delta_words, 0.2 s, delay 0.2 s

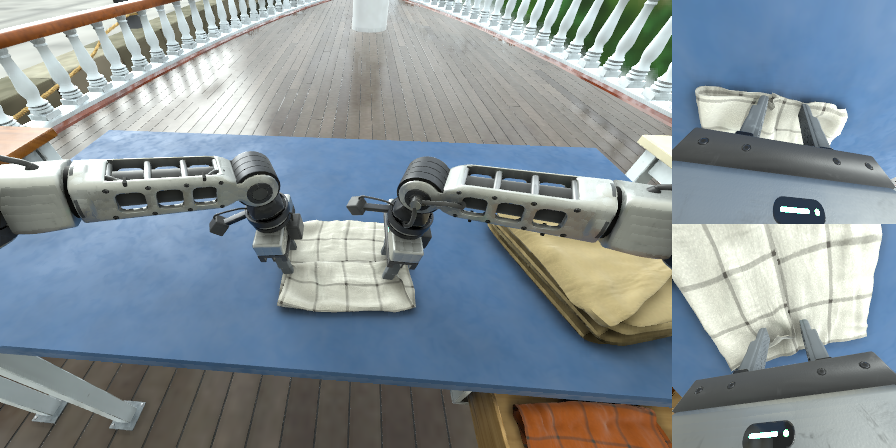R 101 448 342, -10 99 12, 5 -12 99, 44. L -93 448 356, 11 99 12, 3 -12 99, 44. Base. Head 2 45. Camera 1268, 0 71 71, 100 0 0

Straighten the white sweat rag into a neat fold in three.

R right 30 away 24 tipaway 0 L up 1 away 21 tipaway 0 B500500500
